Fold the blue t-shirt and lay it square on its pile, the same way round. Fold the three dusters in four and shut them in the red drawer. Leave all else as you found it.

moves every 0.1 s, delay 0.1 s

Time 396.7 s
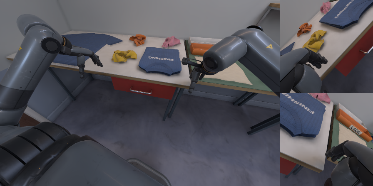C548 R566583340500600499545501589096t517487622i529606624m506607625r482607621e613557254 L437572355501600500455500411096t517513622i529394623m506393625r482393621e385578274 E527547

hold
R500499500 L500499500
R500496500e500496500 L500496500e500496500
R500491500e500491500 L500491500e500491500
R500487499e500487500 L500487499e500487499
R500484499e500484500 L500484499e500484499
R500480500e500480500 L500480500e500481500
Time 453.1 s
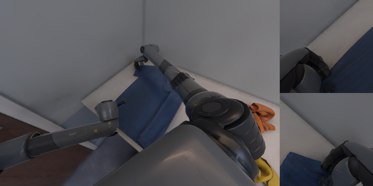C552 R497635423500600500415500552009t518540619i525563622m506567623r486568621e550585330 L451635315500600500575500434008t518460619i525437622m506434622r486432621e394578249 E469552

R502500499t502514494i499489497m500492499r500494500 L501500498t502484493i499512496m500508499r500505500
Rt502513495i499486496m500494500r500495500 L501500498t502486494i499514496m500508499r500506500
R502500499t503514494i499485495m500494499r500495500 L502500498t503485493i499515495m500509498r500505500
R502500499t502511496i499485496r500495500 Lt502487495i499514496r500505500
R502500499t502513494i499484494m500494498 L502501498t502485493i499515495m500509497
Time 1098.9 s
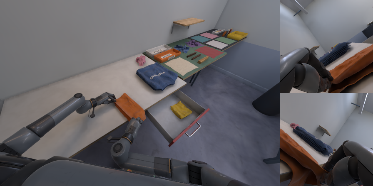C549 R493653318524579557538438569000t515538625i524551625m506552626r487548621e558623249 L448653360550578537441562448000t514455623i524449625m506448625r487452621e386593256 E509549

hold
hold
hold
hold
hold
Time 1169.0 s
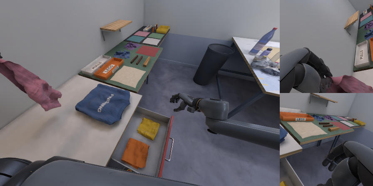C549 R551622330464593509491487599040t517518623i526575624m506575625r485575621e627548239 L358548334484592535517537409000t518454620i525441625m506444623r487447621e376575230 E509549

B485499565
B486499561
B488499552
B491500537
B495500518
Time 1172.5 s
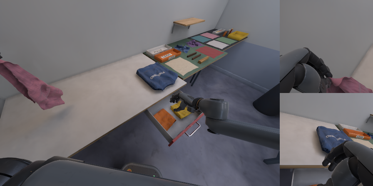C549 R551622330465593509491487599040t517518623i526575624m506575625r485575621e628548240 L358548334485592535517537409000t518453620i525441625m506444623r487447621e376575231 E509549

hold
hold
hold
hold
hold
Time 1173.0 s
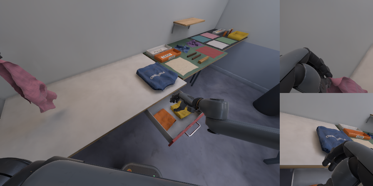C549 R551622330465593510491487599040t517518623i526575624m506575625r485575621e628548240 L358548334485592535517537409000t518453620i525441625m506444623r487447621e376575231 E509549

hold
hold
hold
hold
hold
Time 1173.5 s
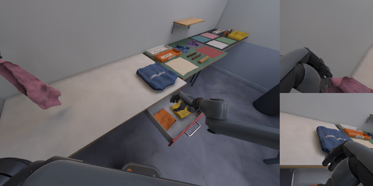C549 R551622330465593510491487599040t517518623i526575624m506575625r485575621e628548240 L358548334485592535517537409000t518453620i525441625m506444623r487447621e376575231 E509549

hold
hold
hold
hold
hold
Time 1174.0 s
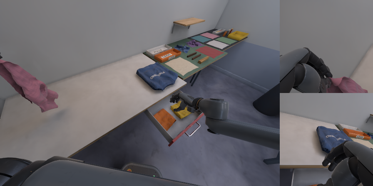C549 R551622330465593510491487599040t517518623i526575624m506575625r485575621e628548240 L358548334485592535517537409000t518453620i525441625m506444623r487447621e376575231 E509549

hold
hold
hold
hold
hold
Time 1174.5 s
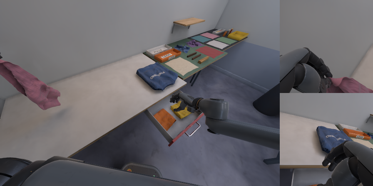C549 R551622330465593510491487599040t517518623i526575624m506575625r485575621e628548240 L358548334485592535517537409000t518453620i525441625m506444623r487447621e376575231 E509549

hold
hold
hold
hold
hold
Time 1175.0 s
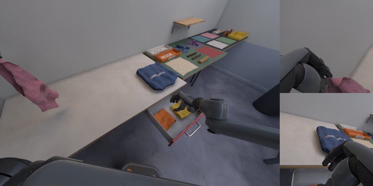C549 R551622330465593510491487599040t517518623i526575624m506575625r485575621e628548240 L358548334485592535517537409000t518453620i525441625m506444623r487447621e376575231 E509549

hold
hold
hold
hold
hold
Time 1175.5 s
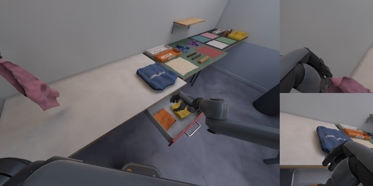C549 R551622330465593510491487599040t517518623i526575624m506575625r485575621e628548240 L358548334485592535517537409000t518453620i525441625m506444623r487447621e376575231 E509549

hold
hold
hold
hold
hold
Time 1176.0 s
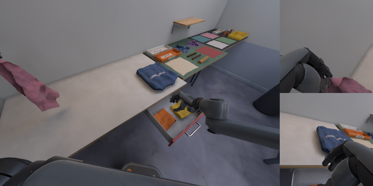C549 R551622330465593510491487599040t517518623i526575624m506575625r485575621e628548240 L358548334485592535517537409000t518453620i525441625m506444623r487447621e376575231 E509549

hold
hold
hold
hold
hold
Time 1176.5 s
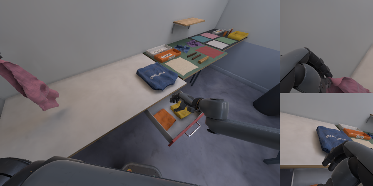C549 R551622330465593510491487599040t517518623i526575624m506575625r485575621e628548240 L358548334485592535517537409000t518453620i525441625m506444623r487447621e376575231 E509549

hold
hold
hold
hold
hold
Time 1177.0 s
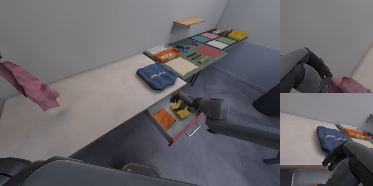C549 R551622330465593510491487599040t517518623i526575624m506575625r485575621e628548240 L358548334485592535517537409000t518453620i525441625m506444623r487447621e376575231 E509549

hold
hold
hold
hold
hold
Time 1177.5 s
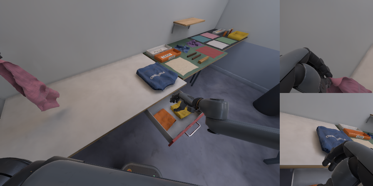C549 R551622330465593510491487599040t517518623i526575624m506575625r485575621e628548240 L358548334485592535517537409000t518453620i525441625m506444623r487447621e376575231 E509549

hold
hold
hold
hold
hold
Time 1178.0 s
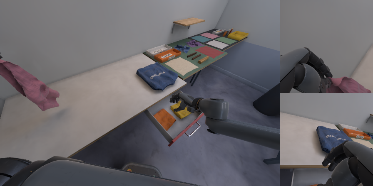C549 R551622330465593510491487599040t517518623i526575624m506575625r485575621e628548240 L358548334485592535517537409000t518453620i525441625m506444623r487447621e376575231 E509549

hold
hold
hold
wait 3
L503500502
R497497502500502503500 L515500510
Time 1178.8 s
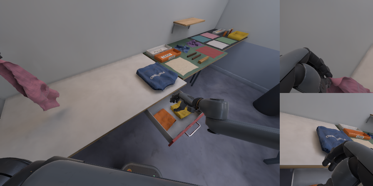C549 R551622330465593510491487599040t517518623i526575624m506575625r485575621e628548240 L358548334485592535517537409000t518453620i525441625m506444623r487447621e376575231 E509549

R494495504500504507500 L529500519500500501500
R492495506499505509500 L536500523500499502500
R492495506499504509500 L538500524
R491494506499504508500 L538500523500500501500
R490494506500505508500 L537501521500500501500
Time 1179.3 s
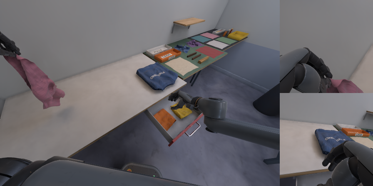C549 R547620332455589511499487599040t517518623i526575624m506575625r485575621e627550240 L373548344483592535517537409000t518453620i525441625m506444623r487447621e375570236 E509549

R490494506500505508500 L538501521500500501500
R490495506500505508500 L539501520500500501500
R489495507499505508500 L540501519501500502500e498472516
R489495507499505509500 L541501518501499502500
R489495507500505509500 L541501517
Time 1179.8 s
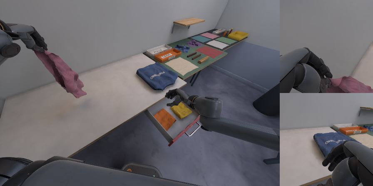C549 R541617336443581515510489599040t517518623i526575624m506575625r485575621e627556243 L393549355480592534516538409000t518453620i525440625m506444623r487447621e373559244 E509549

R488496507501505509500 L542501517500499502500
R487496508502505509500 L542502517500498502500
R487496508502505510500 L543502517500498502500
R487496509501506510500 L543502517500498502500
R486496509501506509500 L543503516501498503500
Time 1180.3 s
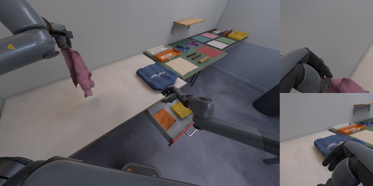C549 R534614340432570521521490597040t517518623i526575624m506575625r485575621e625567244 L416550364476591533518538409000t518453620i525441625m506444623r487447621e376536256 E509549

R484496509501505509500e492524507 L544503516501498503500e534446522
R484496509501505509500e491524506 L544504516500498502500
R484496509501506510500e488527506 L544504516500498502500
R484497510501506510500 L544503516500499502500
R483497510501505509500 L545503516500499502500e541481528
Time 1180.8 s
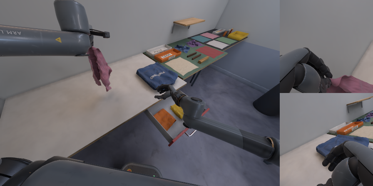C549 R525611345423557530532494594040t517518623i526575624m506575625r485575621e620580247 L438552373469590532520539410000t518453620i525440625m506444623r487447621e396508268 E509549

R483497509501505509500 L542503514500498502500e534494530
R489498506 L526503508e519501520
L508501503
R499499499501501500500
hold
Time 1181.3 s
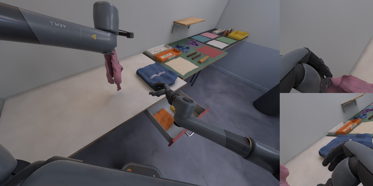C549 R519610349420547536539497592040t517518623i526575624m506575625r485575621e614591249 L455553379466589531521539410000t518453620i525440625m506444623r487447621e410503279 E509549

R500500499500500500500
hold
hold
hold
hold
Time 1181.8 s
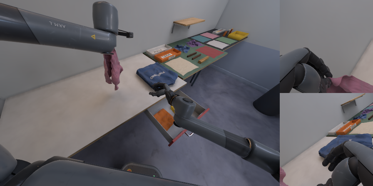C549 R519610349420547536539496592040t517518623i526575624m506575625r485575621e614591249 L454553379466589531521539410000t518453620i525440625m506444623r487447621e410503279 E509549

L499499499
L498499499
hold
hold
hold
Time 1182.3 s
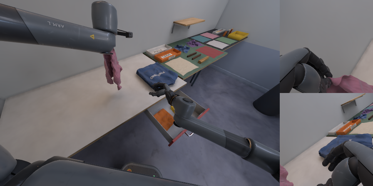C549 R519610349420547536539496592040t517518623i526575624m506575625r485575621e614591249 L454553379466589531521539410000t518453620i525440625m506444623r487447621e410503279 E509549

hold
hold
hold
hold
hold
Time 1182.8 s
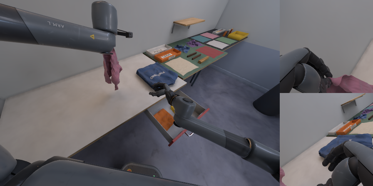C549 R519610349420547536539496592040t517518623i526575624m506575625r485575621e614591249 L454553379466589531521539410000t518453620i525440625m506444623r487447621e410503279 E509549

hold
hold
hold
hold
hold
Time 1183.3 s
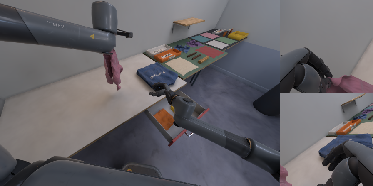C549 R519610349420547536539496592040t517518623i526575624m506575625r485575621e614591249 L454553379466589531521539410000t518453620i525440625m506444623r487447621e410503279 E509549

hold
hold
hold
hold
hold
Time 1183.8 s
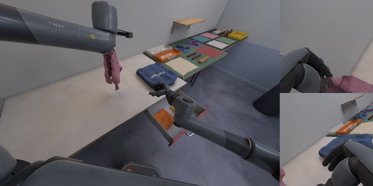C549 R519610349420547536539496592040t517518623i526575624m506575625r485575621e614591249 L454553379466589531521539410000t518453620i525440625m506444623r487447621e410503279 E509549

hold
hold
hold
hold
hold
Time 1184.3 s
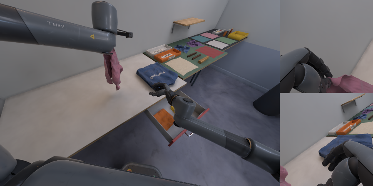C549 R519610349420547536539496592040t517518623i526575624m506575625r485575621e614591249 L454553379466589531521539410000t518453620i525440625m506444623r487447621e410503279 E509549

hold
hold
hold
hold
hold
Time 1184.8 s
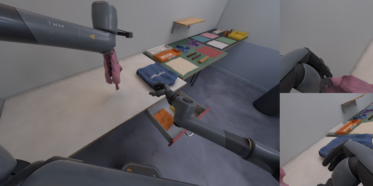C549 R519610349420547536539496592040t517518623i526575624m506575625r485575621e614591249 L454553379466589531521539410000t518453620i525440625m506444623r487447621e410503279 E509549

hold
hold
hold
hold
hold
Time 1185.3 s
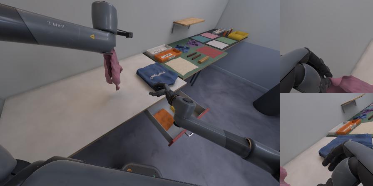C549 R519610349420547536539496592040t517518623i526575624m506575625r485575621e614591249 L454553379466589531521539410000t518453620i525440625m506444623r487447621e410503279 E509549

hold
hold
hold
hold
hold
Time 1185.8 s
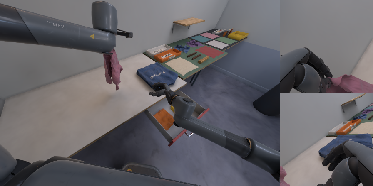C549 R519610349420547536539496592040t517518623i526575624m506575625r485575621e614591249 L454553379466589531521539410000t518453620i525440625m506444623r487447621e410503279 E509549

hold
hold
hold
hold
hold
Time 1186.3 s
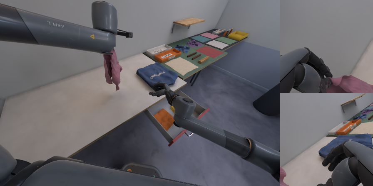C549 R519610349420547536539496592040t517518623i526575624m506575625r485575621e614591249 L454553379466589531521539410000t518453620i525440625m506444623r487447621e410503279 E509549

hold
hold
hold
hold
hold
hold
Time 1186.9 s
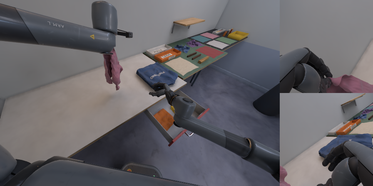C549 R519610349420547536539496592040t517518623i526575624m506575625r485575621e614591249 L454553379466589531521539410000t518453620i525440625m506444623r487447621e410503279 E509549

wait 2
R482494498501503502500
R464488496502506503500
R457487496502508503500e468527520
R458488497501508503500e465524521
R459490497501508504500e462524519
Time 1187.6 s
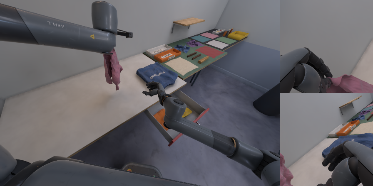C549 R507606348421544543546496589040t517518623i526575624m506575625r485575621e605599254 L454553379466589531521539410000t518453620i525440625m506444623r487447621e410503279 E509549

R461492498502507504500t500503500i500498500m500497500r500497500e459522517 L501500500
R462493499502507503500t500505500i500496500m500495500r500495500e459518516
R462495499502506502500i500496500m500495500e459514516
R463496501501506502500t500504500i500496500m500496500r500496500e459510515
R464496502501506502500t500499500i500501500m500500499e459507514
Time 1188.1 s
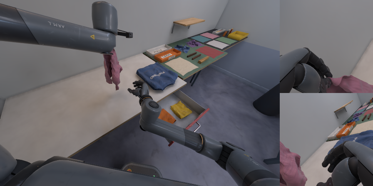C549 R484601348426538556559496581032t517523623i526571624m506570625r485571621e579611265 L454553379466589531521539410000t518453620i525440625m506444623r487447621e410503279 E509549

R465497502501506502500t501508498i500496499m500498499e460505513
R468499503501506502500t500501500i500498500m500499500e463503511
R480499502t500504499i500498500
Rt501514497i499493499m500496499
Rt500500501i500500501m500500501
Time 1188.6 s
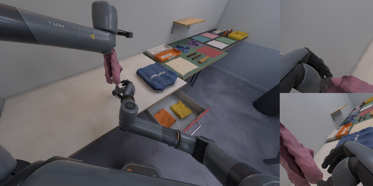C549 R469600349430535563566497575026t517526623i526569624m506568624r485569621e565612270 L454553379466589531521539410000t518453620i525440625m506444623r487447621e410503279 E509549

Rt500507499i500495499m500497500
Rt499492502i500503501m500502501
hold
R499500500
Ri500501500
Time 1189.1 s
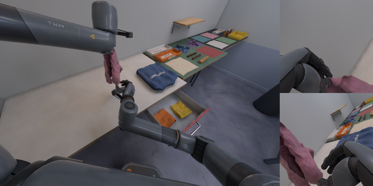C549 R469600349430535562566497575022t517528623i525567625m506567625r485569621e565612270 L454553379466589531521539410000t518453620i525440625m506444623r487447621e410503279 E509549

hold
hold
hold
hold
hold
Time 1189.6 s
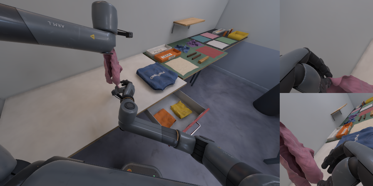C549 R469600349430535562566497575026t517526624i525568625m506568625r485569621e564612270 L454553379466589531521539410000t518453620i525440625m506444623r487447621e410503279 E509549

hold
hold
R493491500502505502500t500501500i500499500m500499500r500499500
R485481501504509504500
R481479502504510504500
R481481503503510504500e467493509
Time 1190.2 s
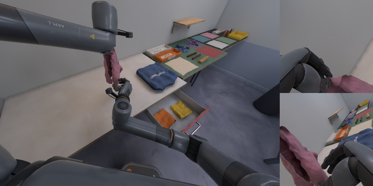C549 R465594350434530569572497570024t517527624i525567625m506567625r486568621e558612271 L454553379466589531521539410000t518453620i525440625m506444623r487447621e410503279 E509549

R483484504504510505500e471487513
R485487506504510505500e475483516
R487491508504510505500e477482516
R488495508503510504500e479482515
R489498510502506503500e485482515
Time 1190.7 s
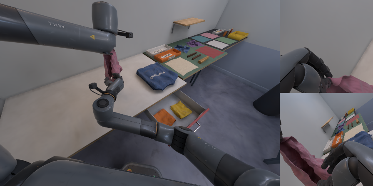C549 R457587353447519582584499554024t517527624i525567625m506567625r486568621e543605277 L454553379466589531521539410000t518453620i525440625m506444623r487447621e410503279 E509549

R490499512e492482515
R491501514e494482514
R492501514e494484512
R495501509e497490507
hold
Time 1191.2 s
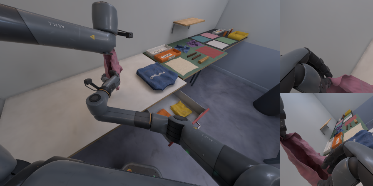C549 R452587360450517585586500551024t517527624i525567625m506567625r486568621e538596285 L454553379466589531521539410000t518453620i525440625m506444623r487447621e410503279 E509549

hold
hold
hold
hold
hold
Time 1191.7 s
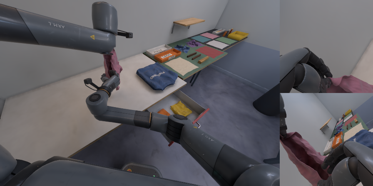C549 R452588360449517584586500552024t517527624i525567625m506567625r486568621e537595285 L454553379466589531521539410000t518453620i525440625m506444623r487447621e410503279 E509549

hold
hold
hold
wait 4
R500499504498499499500
R499499508497498498500e501493507
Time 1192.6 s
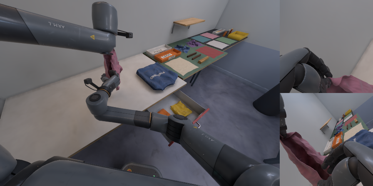C549 R452588361449518584586500552024t517527624i525567625m506567625r486568621e538595285 L454553379466589531521539410000t518453620i525440625m506444623r487447621e410503279 E509549

R498499510496498497500e502489509
R498499510496498497500e501489508
R496499510497498498500e499489507
R495499510498498499500e497489507
R493499509498498499500e496489506
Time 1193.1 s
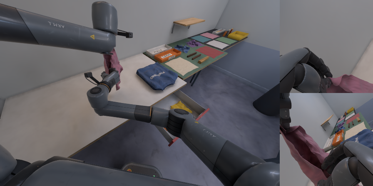C549 R450588366447525581584500555024t517527624i525567625m506567625r486568621e538590289 L454553379466589531521539410000t518453620i525440625m506444623r487447621e410503279 E509549

R493500509498498499500e495489506
R494501507498499499500e497490505
R496501505498499499500e499490505
R498503502498498499500e502493504
R500507501499497499500e505497503
